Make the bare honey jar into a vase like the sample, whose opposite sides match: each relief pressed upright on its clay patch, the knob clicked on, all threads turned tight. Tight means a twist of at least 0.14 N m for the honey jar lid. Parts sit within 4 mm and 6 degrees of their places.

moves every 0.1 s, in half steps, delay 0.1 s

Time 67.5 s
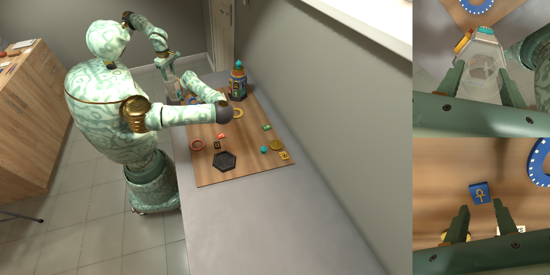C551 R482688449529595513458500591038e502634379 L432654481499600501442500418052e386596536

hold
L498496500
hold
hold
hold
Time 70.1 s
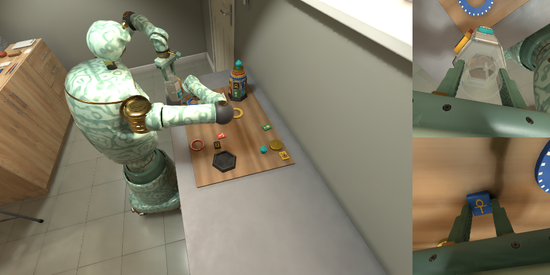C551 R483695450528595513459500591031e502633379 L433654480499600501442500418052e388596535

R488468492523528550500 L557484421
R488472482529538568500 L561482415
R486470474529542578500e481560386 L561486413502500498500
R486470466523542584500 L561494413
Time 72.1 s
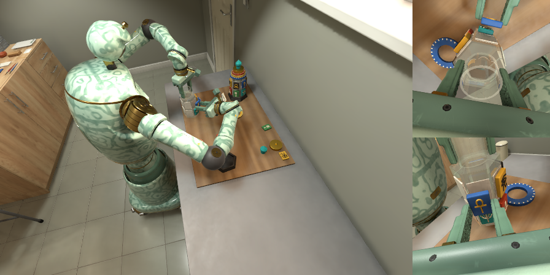C551 R471673438421528555557499582031e489654340 L458661446500600500442500418052e418599507

R480498512
R484498510
R488498508502500500500
hold
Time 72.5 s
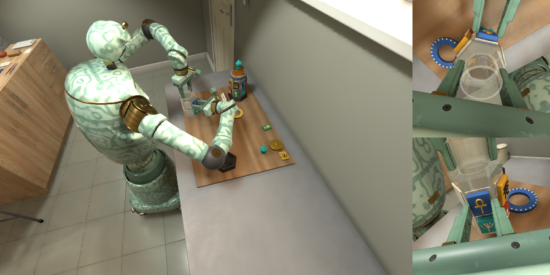C551 R468673441422528556558499582031e489656341 L457661446500600500443500418052e418599507

hold
R488500506502500502510
R488500506502500502507
hold
hold
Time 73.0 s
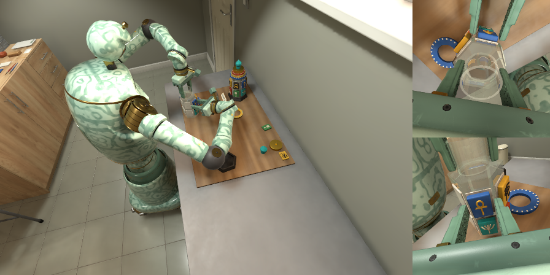C551 R467673441421527555557499582038e489656342 L457661447500600500443500418052e418599507

hold
hold
R522500486
R548500467500500494500 L500508498
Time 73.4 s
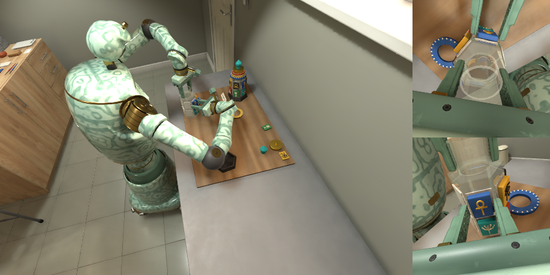C551 R467673441421526555557499582038e489656341 L457661447500600500443500418052e418599507

R558504457500498468500 L500496498
R551510455501492440500 L500486498502496500500
R547514443499486420500 L498484500500474498500
R547514429497480410500 L496488500500450498500
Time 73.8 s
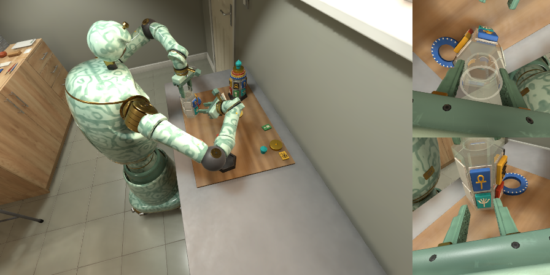C551 R477674434427543554554486583038e490650337 L458660446499600501443501418052e418598506

R549514417493474408500 L498494500500434500500
R549516413489470410500 L498496500500426500500
R547520415483468412500 L498496500500422498500
R543522422477464414500 L498496500500422498500
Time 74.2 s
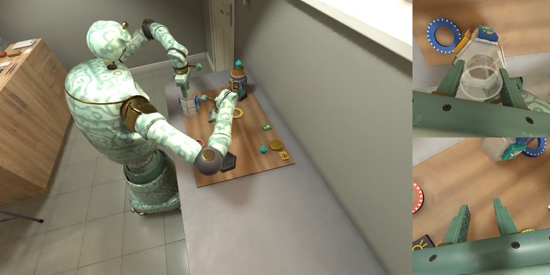C551 R489678415467586539516464592038e487636326 L457659446499600501491500400052e418599507

R539528434471462416500 L498496500500424500500
R535534446467462420500 L500496500500422500500
R526532466471468436500 L500496500500422500500
R516524484475476456500 L498496500500422500500
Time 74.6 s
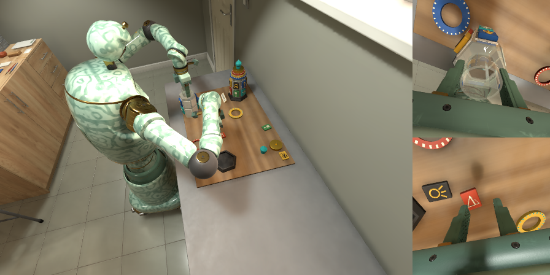C551 R497684402516597517475487596038e483631320 L458659446500600500546500411052e418601508

R506514494486488476500 L498496500500422500500
L498498500500422500500e504520504
L498498498500422500500
L498498498500426500500
